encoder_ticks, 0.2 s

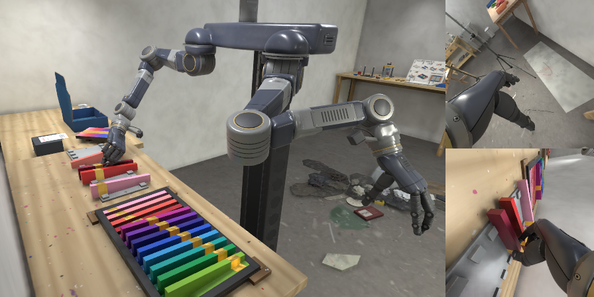R joints 77 86 -133 97 6 18 0, 464 -275 894, 71 0 -70, 0 100 0, 8, tips 15 31 124, 16 64 125, 6 43 74, -10 40 66, -22 39 60. L joints 32 72 92 121 -42 -84 -63, 90 569 1000, 4 -4 -100, -4 -100 4, 96, tips 15 12 123, 21 -106 124, 4 -106 125, -13 -107 122, -28 -104 102. Torso joints 637. Base. Camera 730 743 1371, -59 -71 -38, -78 62 3
2929,3022,535,3152,2111,2252,2047,8,15,31,124,16,64,125,6,43,74,-10,40,66,-22,39,60,2412,2872,3096,3425,1572,1097,1328,96,15,12,123,21,-106,124,4,-106,125,-13,-107,122,-28,-104,102,637,0,0,2048

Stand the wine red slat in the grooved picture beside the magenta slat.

2929,3022,535,3152,2111,2252,2047,8,15,31,124,16,63,125,6,43,74,-10,40,66,-21,39,60,2412,2872,3096,3425,1572,1097,1328,96,15,12,123,21,-106,124,4,-106,125,-13,-107,122,-28,-104,102,637,0,0,2048
